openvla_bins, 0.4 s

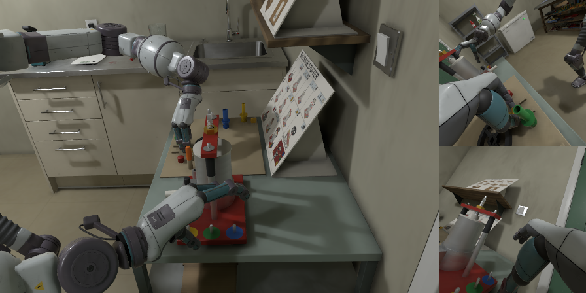R -9 141 641, 59 30 75, 60 -78 -16, 119, tips 21 -14 152, 30 130 154, 6 130 154. L -115 -6 1092, 6 86 50, 16 -50 85, 6, tips 21 -40 153, 24 -76 155, 9 -55 92. Base. Camera 1419, -6 -86 -51

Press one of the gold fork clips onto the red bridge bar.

128 128 128 128 128 128 255 128 128 128 128 128 128 128 128 128 128 128 128 128 128 128 0 128 120 126 129 136 126 128 128 123 128 128 128
